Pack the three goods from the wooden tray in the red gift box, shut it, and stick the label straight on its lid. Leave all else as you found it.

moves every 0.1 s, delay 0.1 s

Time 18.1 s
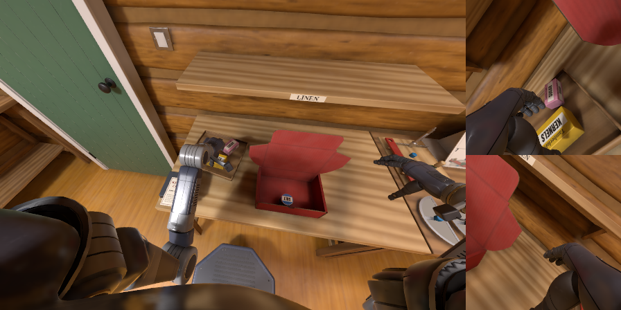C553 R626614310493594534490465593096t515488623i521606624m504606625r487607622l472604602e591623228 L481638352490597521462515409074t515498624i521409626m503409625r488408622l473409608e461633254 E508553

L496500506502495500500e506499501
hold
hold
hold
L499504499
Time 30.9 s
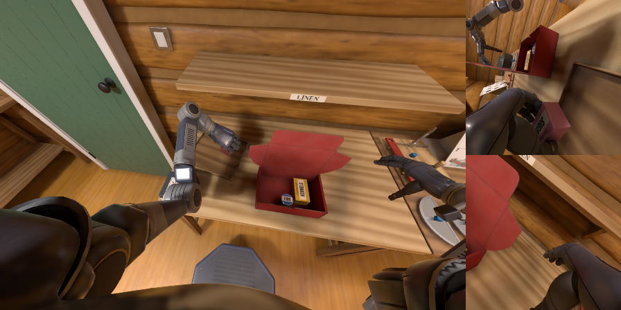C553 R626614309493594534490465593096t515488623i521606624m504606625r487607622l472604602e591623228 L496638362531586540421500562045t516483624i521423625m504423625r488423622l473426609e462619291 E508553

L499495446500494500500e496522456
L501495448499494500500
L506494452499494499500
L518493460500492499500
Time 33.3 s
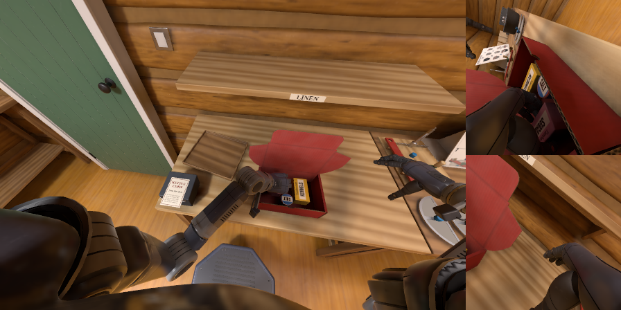C553 R625614310493594534490465593096t515488623i521606624m504606625r487607622l472604602e591623228 L544653322508587549401500516047t515485625i521423625m504422625r487423621l473426609e460632257 E508553

Lt500503500i500497500m500496500r500496500l500496500
Lt500504500i500496500m500495500r500495500l500495500
Lt500504500i500496500r500495500l501493500
Li500497500
Ll500496500
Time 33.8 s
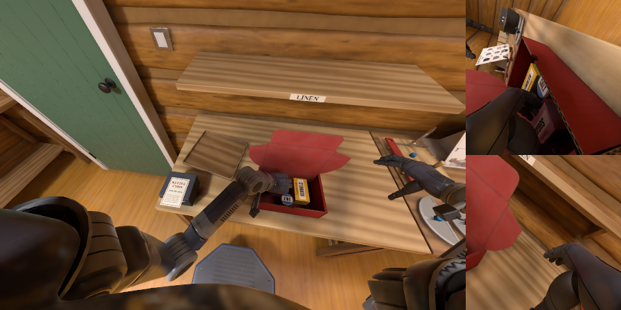C553 R625614310493594534490465593096t515488623i521606624m504606625r487607622l472604602e591623228 L544653322508587549401500516056t515489625i521419625m504418625r487418621l473420609e460632257 E508553

Ll499497500
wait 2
L499492499
L499484499
L499472500
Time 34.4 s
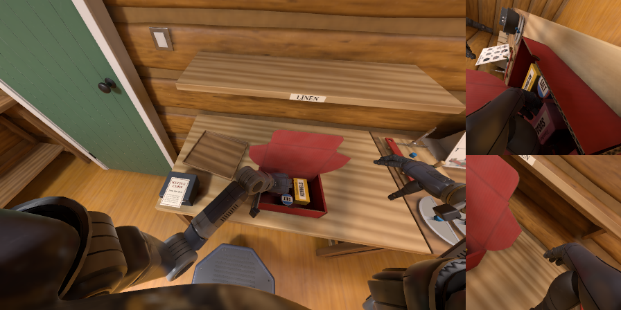C553 R625614310493594534490465593096t515488623i521606624m504606625r487607622l472604602e591623228 L544652322508587549401500516058t515490625i521417625m504417625r487416621l472414609e460632258 E508553

L498462500e515496508
L496458499499499499500e516495508
L491462498496497497500e512496508
L482472497491494493500
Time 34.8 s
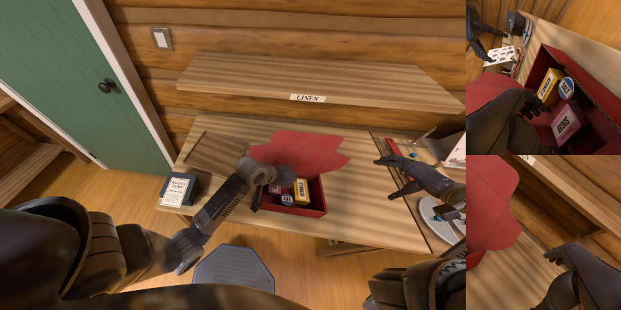C553 R625614310493594534490465593096t515488623i521606624m504606625r487607622l472604602e591623228 L544637322508587549401501515058t515490625i521417625m504417625r487416621l472414609e465631261 E508553

L474483496486493489500
L467491496483491487500
L464494496482490486500
L464496495482490486500
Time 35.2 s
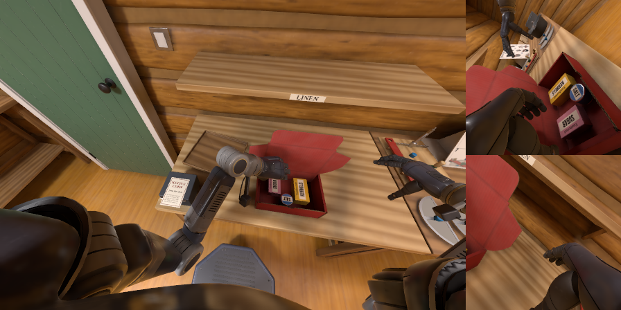C553 R625614310493594534490465593096t515488623i521606624m504606625r487607622l472604602e591623228 L534629320517593533402517503058t515490625i521417625m504417625r487416621l472414609e462632260 E508553

L464497495482490486500
L466497495482490487500
L468497495483491488500
L476498496487493491500
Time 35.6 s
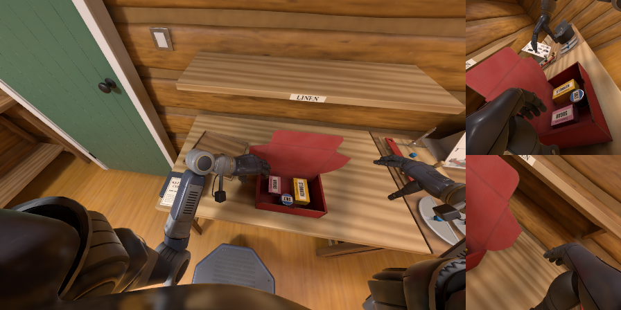C553 R625614310493594534490465593096t515488623i521606624m504606625r487607622l472604602e591623228 L519627317534593511409536481058t515490625i521417625m504417625r487416621l472414609e454633252 E508553

L484498498492496494500
L492499499497498497500
hold
hold
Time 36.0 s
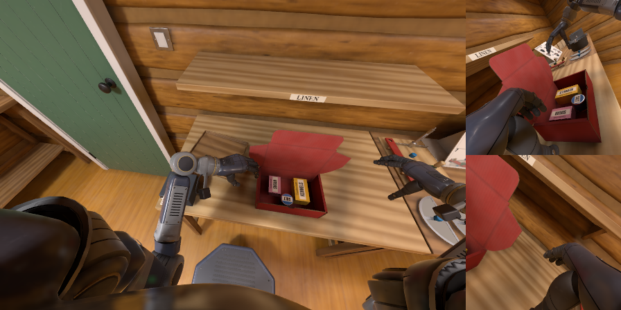C553 R626614310493594534490465593096t515488623i521606624m504606625r487607622l472604602e591623228 L512626316543590501414542469058t515490625i521417625m504417625r487416621l472414609e451633248 E508553

hold
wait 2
L499501499
hold
L499500499499500500500
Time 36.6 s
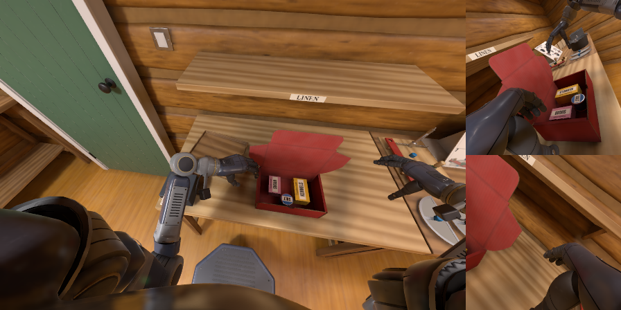C553 R626614310493594534490465593096t515488623i521606624m504606625r487607622l472604602e591623228 L512627316543590502414541469058t515490625i521417625m504417625r487416621l472414609e451633248 E508553

hold
hold
hold
B494496500
B484490499
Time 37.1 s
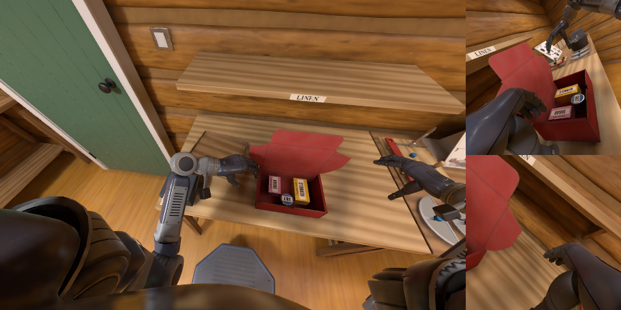C553 R626614310493594534490465593096t515488623i521606624m504606625r487607622l472604602e591623228 L512627316543590501414541469058t515490625i521417625m504417625r487416621l472414609e451633248 E508553

B473483499
B464477498
B456471498
B450468498
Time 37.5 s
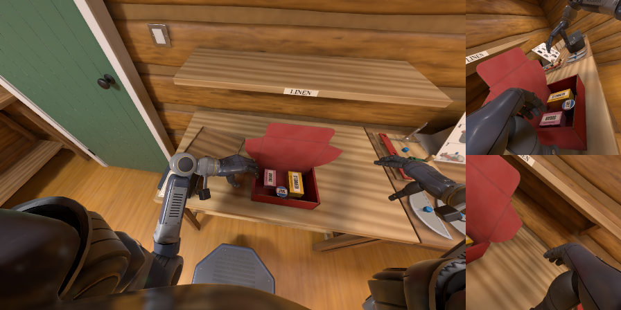C554 R626614309493594534490466593096t515488623i521606624m504606625r487607622l472604602e591623227 L512626315543590501414541469058t515490625i521417625m504417625r487416621l472414609e452633247 E508553

B448467498
B448467497
B450468497
B455471498
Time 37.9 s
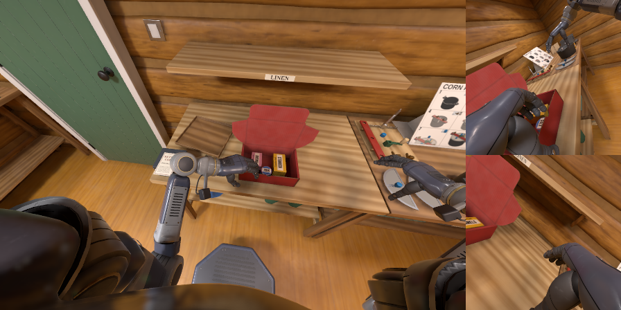C553 R625614310493594534491465593096t515488623i521606624m504606625r487607622l472604602e591623229 L512626316543590501414541469058t515490625i521417625m504417625r487416621l472414609e451633249 E508553

B462476499
B471481499
B482488499
B492495499
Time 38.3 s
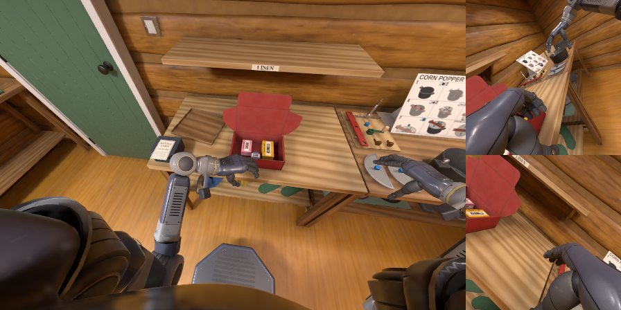C553 R625614311493594535490465593096t515488623i521606624m504606625r487607622l472604602e590623230 L512626316543590501414541469058t515490625i521417625m504417625r487416621l472414609e451634250 E508553

hold
hold
hold
hold
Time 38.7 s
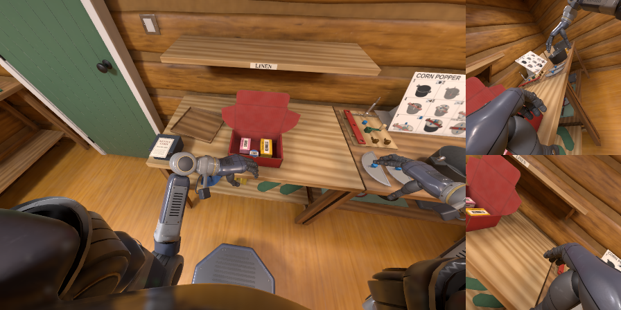C553 R625614310493594534490465593096t515488623i521606624m504606625r487607622l472604602e591623228 L512627316543590501414541469058t515490625i521417625m504417625r487416621l472414609e452633248 E508553

hold
hold
hold
hold
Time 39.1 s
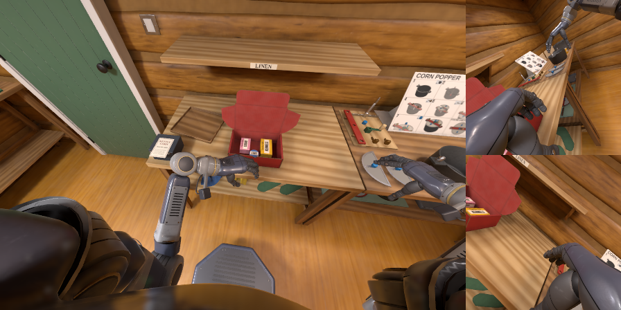C553 R626614310493594534491465593096t515488623i521606624m504606625r487607622l472604602e591623229 L512626316543590501414541469058t515490625i521417625m504417625r487416621l472414609e451633249 E508553

Lt503498500i500497500m500499500
Lt528483499i501484498m500491501r500496501l500499500
Lt550460488i503462490m500472502r499485500l498493498
Lt551439470i504452479m500451492r497464495l494482492
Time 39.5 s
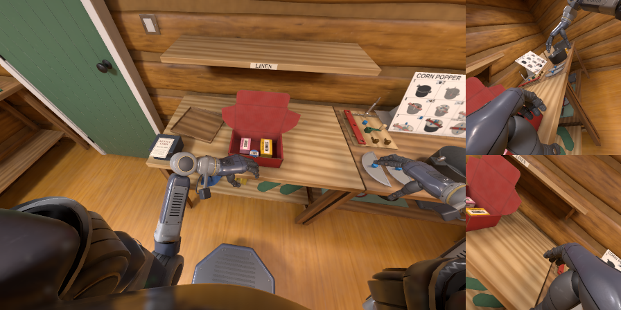C553 R626614310493594534490465593096t515488623i521606624m504606625r487607622l472604602e591623228 L512627316543590501414541469058t522487625i521412625m504415625r487416622l472414609e451633248 E508553

R499499499 Lt523429456i504458475m500449483r496450481l491473485
Lt491441459i503478483m501465482r496458478l490472480
Lt482466476i502490490
Lt486487492m500490490r499491491l497491490
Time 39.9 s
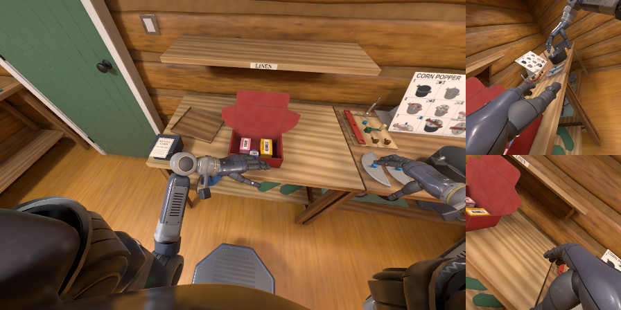C553 R626614310493594534490465593096t515488623i521606624m504606625r487607622l472604602e591623228 L512626316543590501414541469036t571410583i526360601m504358613r483365607l463387595e451633248 E508553

Lt494496499m500493492r500496496l499496496
Rt504502501i500502499 Lt497498499i500499499
Rt531521502i501510496m500507499r500502499 Lt498499500
Rt555551491i503526485m500518496r499512496l498503498 Ll500500499
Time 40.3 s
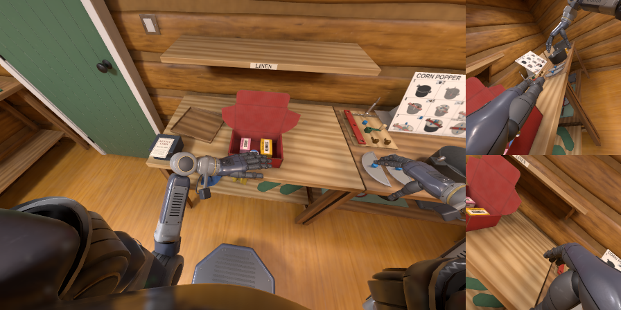C553 R626614310493594534490465593096t516488623i521606624m504606625r487607622l472604602e591623228 L512626316543590501414541469029t556396575i527357597m504348602r482355597l460377585e451633248 E508553

Rt555578471i505533477m500531489r497520491l494509493 Ll500501500
Rt520589454i505528477m500537480r496532480l490515487
Rt489568460i503517483m501524485r496524482l490517483
Ri501508491m501512490l493511488
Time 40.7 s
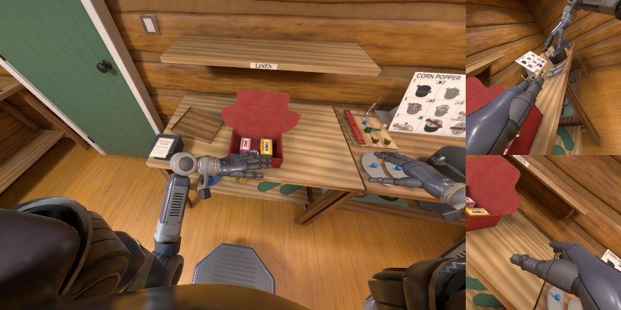C553 R626614310493594534490465593058t581564598i525635606m504638615r485628612l467611598e591623228 L512627316543590501414541469029t555396575i527356597m504347602r483355598l460378585e451633248 E508553

Rt485514493m500506494r499506493l497506493
Rt492505498l499504495
R496498501t495503500l499503497 L498499501499499499500
R489497504t497502499 L497498504496497498500
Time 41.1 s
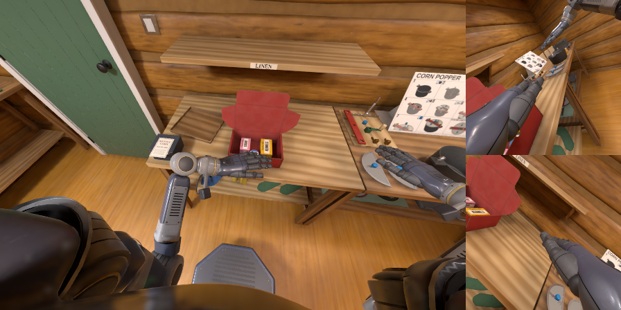C553 R626614310493594534490465593030t559602576i526640601m504653603r482644598l461620588e591623228 L512627316543590501414541469029t555396575i527356597m504347602r483355598l460378585e451633248 E508553

R479495510501501500500l499502497 L494496509492493496500
R466493517502502500500t499501499l500502497 L491493516488488493500
R457491521502502499500t499501499l500501499 L489492521485485491500
R453489523502502499500 L488492523483484491500
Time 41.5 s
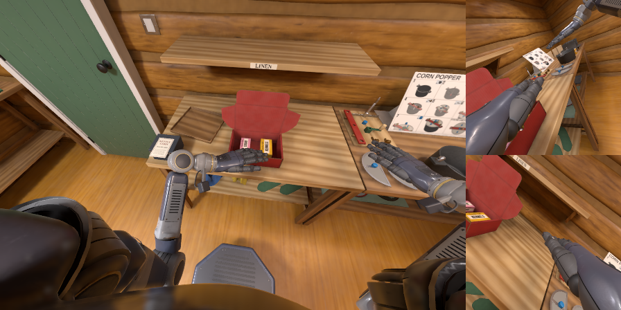C553 R617613315493593535492464593028t556604575i526640601m504653602r482644597l460623585e587625230 L510625320549587495421542455029t555396575i527357597m504347602r483355598l460378585e453633250 E508553

R452489524502502500500l500499501 L488491523482484490500
R453490525502502500500e495502509 L488491522482483490500
R453490525502502499500t501499500 L488492522483483491500
R452489524502502499500 L488492522483483491500
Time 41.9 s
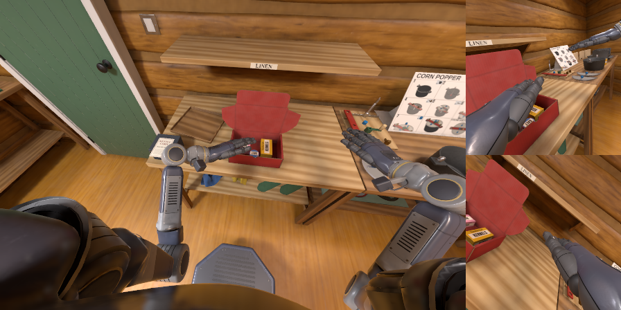C553 R597608325495593538495462592028t555604574i526640601m504653602r482644597l460623585e583627234 L506621330563576487442536427029t555396575i527357597m504347602r483355598l460378585e456633254 E508553

R452489524502502500500t500499500 L488492522482483490500
R452489524503502500500t500501500 L488492522482483490500
R453489524503502500500 L488492522482483490500
R453490524502502500500e509491531 L489492521482483490500
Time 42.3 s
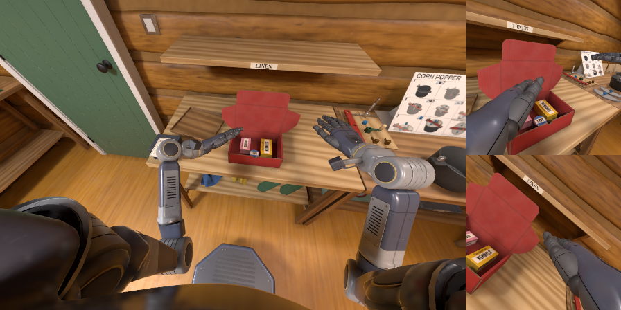C553 R576604337498591540497460591028t556604574i526640601m504653602r482644597l460623585e584627243 L502617340577562486468519407029t555396575i527357597m504347602r483355598l460378585e458632258 E508553

R453490524502502500500e509488536 L489492521483483491500
R453490524502502500500 L489492521483484491500
R453490524502502500500 L489492521482484490500
R452490524503502499500 L489492521482483490500
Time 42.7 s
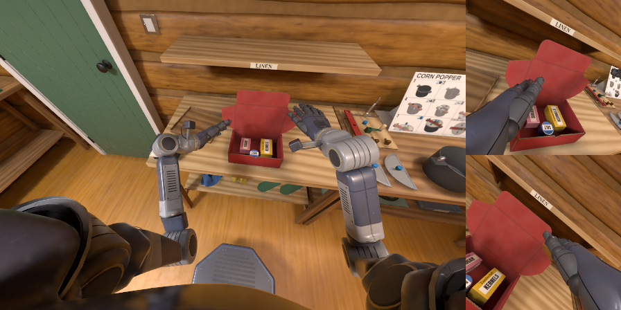C553 R556599348499590543500457590028t556604574i526640601m504653602r482644597l460623585e587621259 L497613350588547492493496400029t555396575i527357597m504347602r483355598l460378585e461631263 E508553

R452489524503502499500 L489491520482483491500
R453489524502502500500e485479543 L490491520482483491500
R457491525502502500500e483479538 L491492519484484491500
R465495526502501500500e482482529 L493494515487487493500
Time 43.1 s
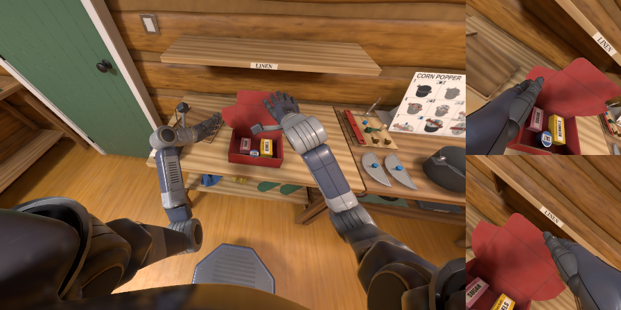C553 R535595359501589545503455589028t556604574i526640601m504653602r482644597l460623585e582613278 L493609360594533505516468407029t555396575i527357597m504347602r483355598l460378585e464629270 E508553

R476499527 L495495510490491495500
R490503528501500500500 L497497504495495497500
R500506525 L499498501
R503505518 L501499499500500500500
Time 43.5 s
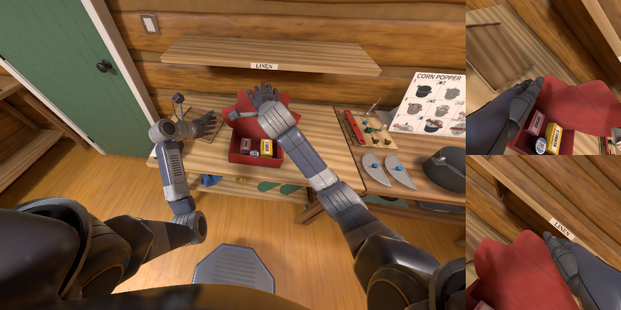C553 R524595371502589546504454588028t556604574i526640601m504653602r482644597l460623585e575607288 L491607365596526514526452416029t555396575i527357597m504347602r483355598l460378585e467627274 E508553

R502503510
R501501504
hold
hold
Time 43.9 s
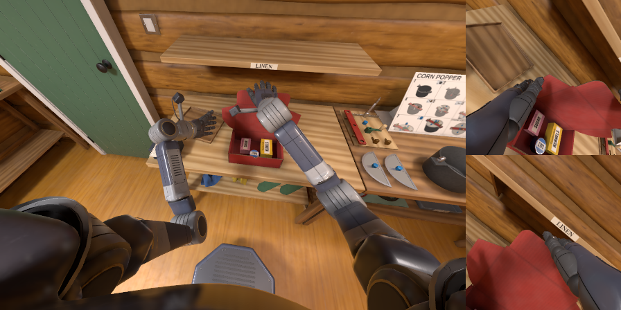C553 R525597377502588547504453588028t556604574i526640601m504653602r482644597l460623585e575606289 L491607365596526514526452416029t555396575i527357597m504347602r483355598l460378585e467627274 E508553

hold
hold
L500499499
R501499498 L501498499
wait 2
R500499499
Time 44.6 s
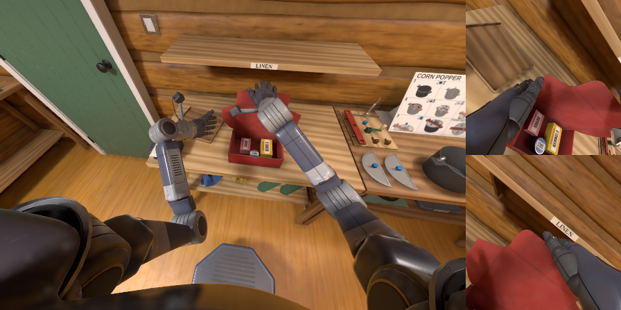C553 R525597377502588547504453588028t556604574i526640601m504653602r482644597l460623585e575606288 L491607365596526514526452416029t555396575i527357597m504347602r483355598l460378585e467627274 E508553

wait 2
Re488509497
Re478516493
Re476516492
R500499499e477513493
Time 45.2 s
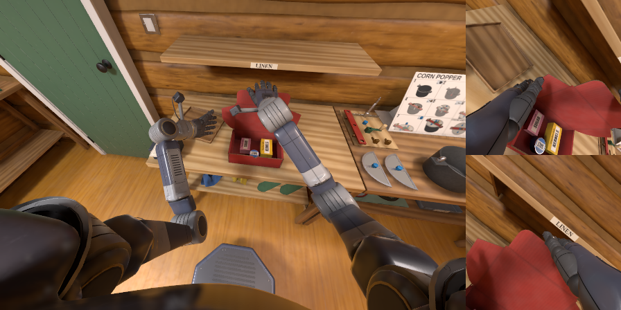C553 R525596377502588547504453588028t556604574i526640601m504653602r482644597l460623585e570610287 L491606365596526514526452416029t555396575i527357597m504347602r483355598l460378585e467627274 E508553

Re477512493
Re477510493
Re482507494
hold
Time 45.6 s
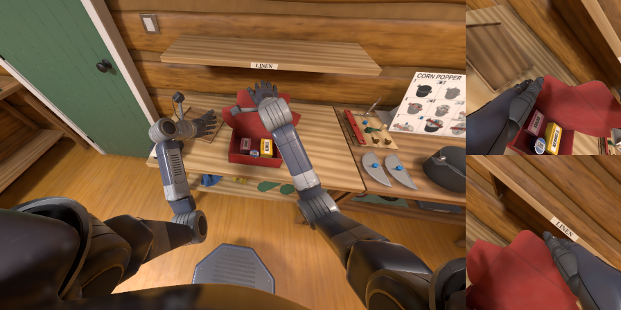C553 R525596377502588547504453588028t556604574i526640601m504653602r482644597l460623585e560615284 L491606366596526514526452416029t555396575i527357597m504347602r483355598l460378585e467627274 E508553

hold
hold
R501502499
R500505499
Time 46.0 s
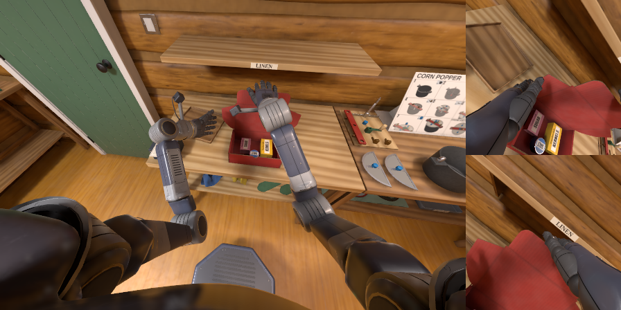C553 R525596377502588547504453588028t556604574i526640601m504653602r482644597l460623585e558616283 L491606366596526514525452416029t555396575i527357597m504347602r483355598l460378585e467627274 E508553

R500509498501501500500
R500511496
R499510492
R499511487i501502497
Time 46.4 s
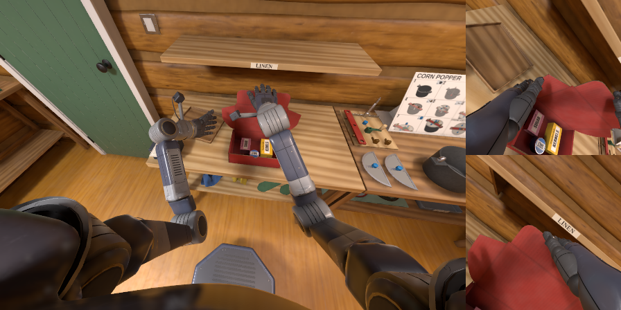C553 R525600376503588548505452588028t556604574i526642599m504653602r482644597l460623585e558618280 L491606366596526514525452416029t555396575i527357597m504347602r483355598l460378585e467627274 E508553

R498513483500500500500i501501498
R497515481500500500500i501500499
R497518480500500500500i500497503
R498523480501500499500i500496503r500499501 L500500500
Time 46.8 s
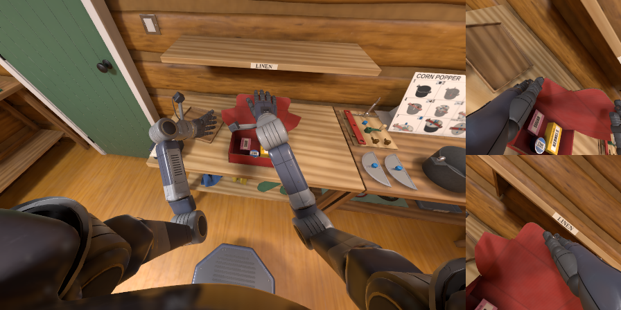C553 R524603370502586552505448585031t556604574i527646593m504654601r482645597l460623585e558623274 L491606366596526514525452416029t555396575i527357597m504347602r483355598l460378585e467627275 E508553

R498528482502500499500i501496504r500499502
R498533485502501499500i501495504r500499502
R499538489503501498500m500497503r500499502l500499501
R501541494504500498500m501496505
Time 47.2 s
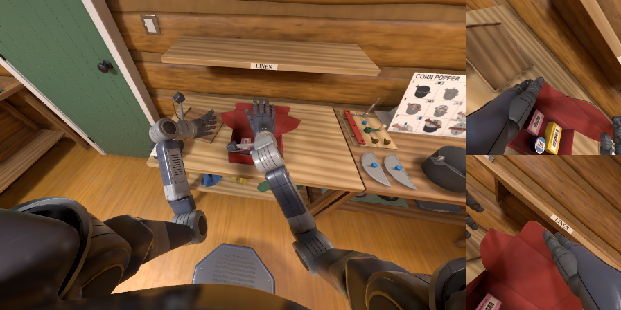C553 R523609363504578562504438578033t556604574i527648591m504657597r482649592l460624583e558629261 L491606366596526514525452416029t555396575i527357597m504347602r483355598l460378585e467627276 E508553

R502542501506500499500i501493507m501496505
R502534505511500499500m500497504r500495506
R502529506513500498500m500497504r499495506
R501526508513500498500i500497505
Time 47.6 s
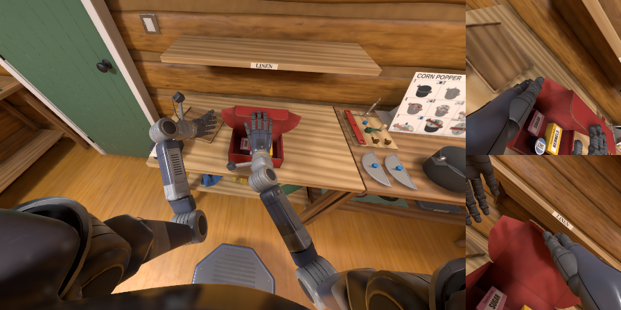C553 R524623363507567574502426567029t556604574i528644594m505653602r483646596l460622586e557633243 L491607366596526514525452416029t555396575i527357597m504347602r483355598l460378585e467627274 E508553

R501523509511500499500r499497504
R501519510509499499500i499497504l500501499
R500513507505499499500i499498503m500499501r500498502
R500507503i499497503r500495505
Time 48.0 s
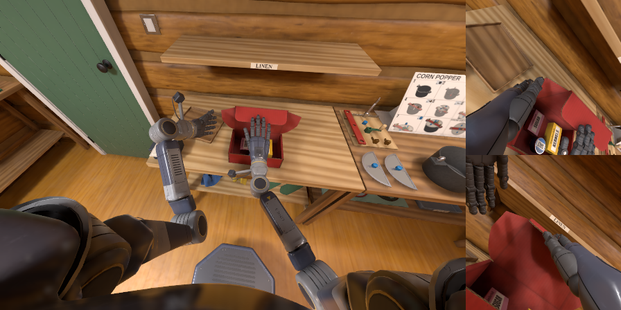C553 R524631367508553585500415553029t556604574i527643597m504653603r482645598l460623585e557633241 L491607366596526514526452416029t555396575i527357597m504347602r483355598l460378585e467627275 E508553

R500504501500500500500m500499501r501496504
Ri500497503r501498502
Ri500496504m500499501r501499501
hold
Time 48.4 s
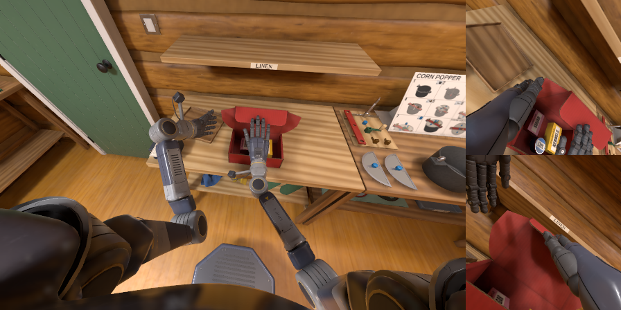C553 R524631368508551585500414552028t556604574i526642598m504653603r482644599l460623585e557633241 L491606366596526514525452416029t555396575i527357597m504347602r483355598l460378585e467627275 E508553

Ri501497504r501499501
R500500497497500500500i501497503r501499500
R499498492496500501500i501498503r501500500
R498494484494500501500i501499501m501499500
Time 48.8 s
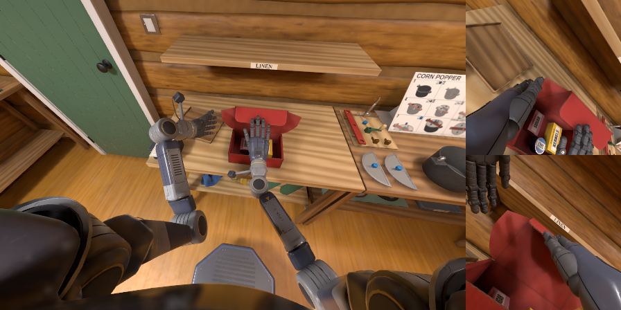C553 R524631367508553584500415553028t556604574i527641599m504653603r483643599l460623585e557633241 L491607366596526514526452416029t555396575i527357597m504347602r483355598l460378585e467627274 E508553

R497490476491500501500m500500499r501499501
R496486467489500501500i500500501m500501499r500500499
R495485461488500502500r499501499
R500486464488500506500i499501499
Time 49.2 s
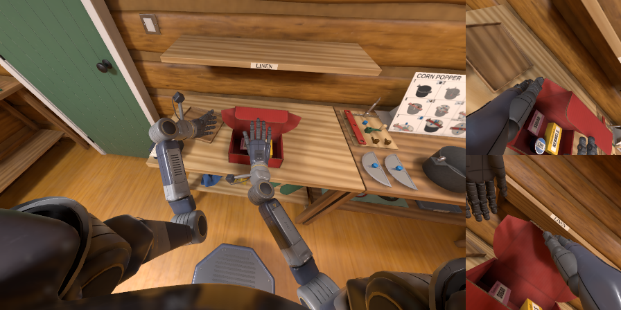C553 R522627355507564576502423564029t556604574i527642599m504654601r483643598l460623585e556633233 L491607366596526514525452416029t555396575i527357597m504347602r483355598l460378585e467627274 E508553

R508486472489501510500i499501498
R519487484489502516500i500500499
R526489494489502522500i500499500
R531490499490503525500i500503496
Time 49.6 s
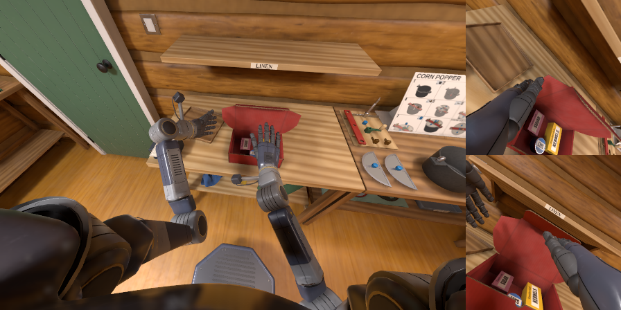C553 R527622345494576564517437576028t556604574i526640601m504653602r482645598l460623585e556633227 L491607366596526514525452416029t555396575i527357597m504347602r483355598l460378585e467627275 E508553

R532490501491503526500
R531490501491503526500
R531491500490503526500
R530491500490503526500i501503496
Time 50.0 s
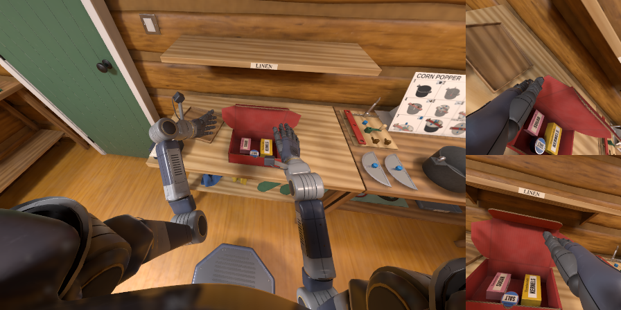C553 R540617345466577554541460582028t556604574i526641601m504653602r482645598l460623585e555633230 L491607366596526514526452416029t555396575i527357597m504347602r483355598l460378585e467627274 E508553

R529490502491503526500i500499500
R526491505490503526500i501503496
R522492508490503526500
R518492511490503525500
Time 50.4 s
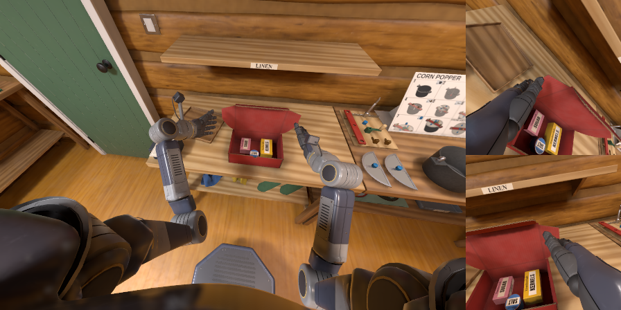C553 R551613346440566545554493584027t556604574i526639602m504653602r482645598l460623585e557633240 L491607366596526514526452416029t555396575i527357597m504347602r483355598l460378585e467627274 E508553

R516492512490503525500
R516492513491504525500i500503496 L500500500
R516493513491504525500i500499500
R514494517491503523500i500503496 L501500504500501500500
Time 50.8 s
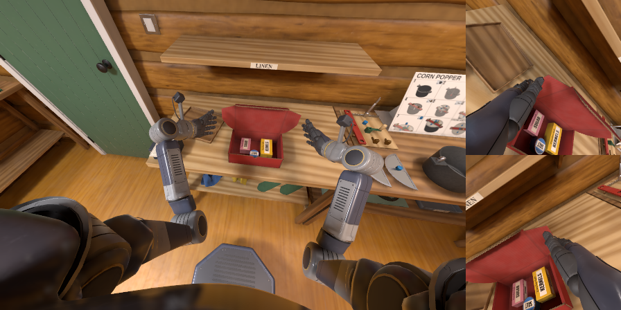C553 R558609352420545541555526579028t556604574i527641601m504653602r482645598l460623585e562631252 L491607366596526514526452416029t555396575i527357597m504347602r483355598l460378585e467627274 E508553

R512495522493502520500e515490523 L503500511
R508498533495500513500 L506501526500502500500
R506501545498498506500 L510502540501503500500
R502502551500497501500i500499500 L512503548501503500500
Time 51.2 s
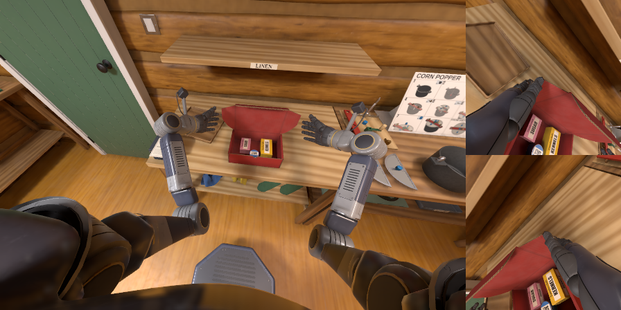C553 R562607365411527538546547575028t556604574i526641601m504653602r482645598l460623585e568627263 L493607375596526512523452415029t555396575i527357597m504347602r483355598l460378585e468624280 E508553

R501503552501498499500i500503496 L512503550501503501500e508474537
R500502541501498498500 L509502540501502501500
R499501527 L506500526
R499500512501500499500 L503499512501500500500
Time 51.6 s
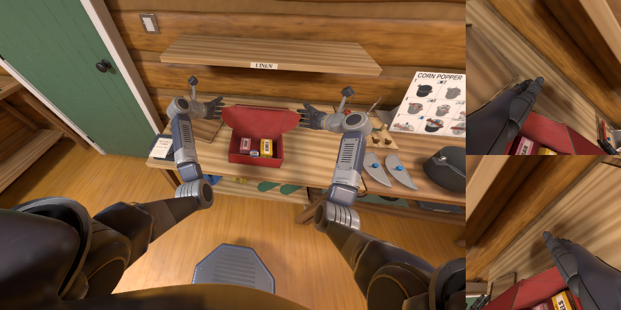C554 R563608384410526534542547577028t556604574i526640601m504653602r482645598l460623585e573617277 L498609393596526507519453414029t555396575i527357597m504347602r483355598l460378585e471614294 E508553

hold
R499500499i500499500
Ri501503496
hold
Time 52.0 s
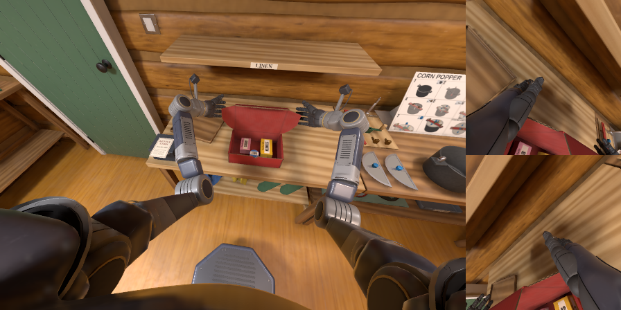C553 R563609386410526534543546578027t556604574i526639602m504653602r482645598l460623585e573615280 L499608395596526507519454413029t555396575i527357597m504347602r483355598l460378585e471612297 E508553

hold
hold
Ri500499500
R499499499i500503497
hold
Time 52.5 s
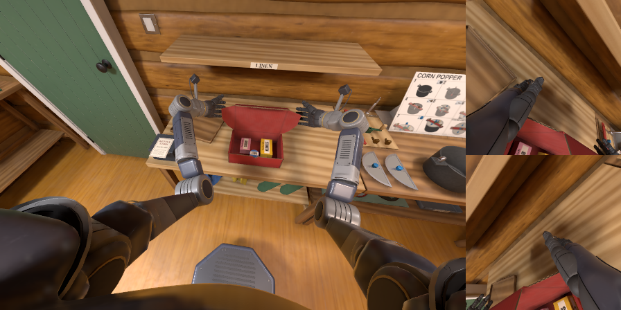C553 R563609386410527534543546577028t556604574i527640601m504653602r482645598l460623585e573615279 L499609395596526508519454413029t555396575i527357597m504347602r483355598l460378585e471612296 E508553

hold
R498499500499498500500i500500499 L502500499499502500500
R495498500499496500500i500500499 L504499499499504500500
R491498501498493500500i500500499 L508499499498506501500
